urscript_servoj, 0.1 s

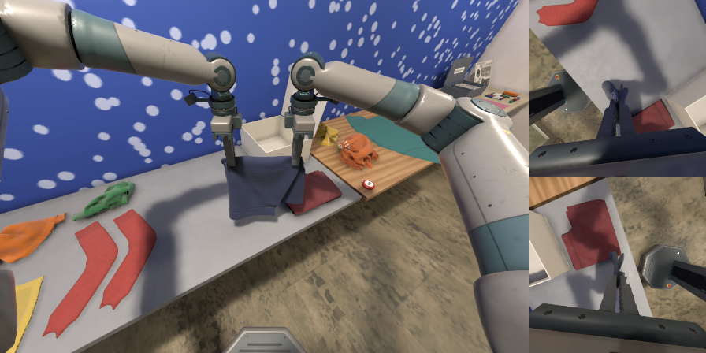R joints 95 27 -79 98 96 -102 -18, 603 -98 317, 0 0 -100, -100 0 0, 8. L joints 122 24 -120 99 118 -72 -27, 601 113 315, 0 0 -100, 100 1 0, 8. Torso joints 727. Base. Head 0 43. Camera 139 3 677, 73 0 -68, 0 -100 0
servoj([1.6576, 0.4631, -1.3817, 1.7040, 1.6751, -1.7858, -0.3132]) # right
rq_move(240) # right
servoj([2.1369, 0.4126, -2.0923, 1.7222, 2.0572, -1.2592, -0.4675]) # left
rq_move(240) # left
set_torso([0.727])
set_base([0.000, 0.000, 0.0000])
set_head([0.0008, 0.7489])

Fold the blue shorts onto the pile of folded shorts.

servoj([1.6575, 0.4636, -1.3811, 1.7036, 1.6756, -1.7859, -0.3156]) # right
rq_move(247) # right
servoj([2.1373, 0.4112, -2.0925, 1.7208, 2.0578, -1.2609, -0.4666]) # left
rq_move(246) # left
set_base([0.004, -0.035, 0.0318])
set_head([-0.0020, 0.7502])
